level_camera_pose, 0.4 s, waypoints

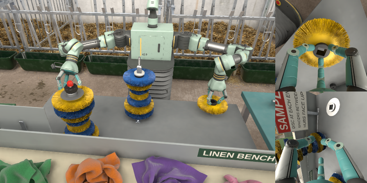R -376 606 899, -15 69 -71, 51 67 55, 56, tips 0 -28 147, 7 4 147, -63 36 147. L 429 719 953, 0 100 0, 95 0 -31, 42, tips 0 30 146, 24 -15 146, -25 -15 146. Base. Camera 807, 0 57 82, 100 0 0
R406652475485569429551567555056t500500500i500500500m500500500 L607680488500600500595500469042t500500500i500500500m500500500 B500500500

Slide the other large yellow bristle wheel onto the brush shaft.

R376685467465570437565566537056 L579643487500600500600500501028t500473487i467519479m532520479
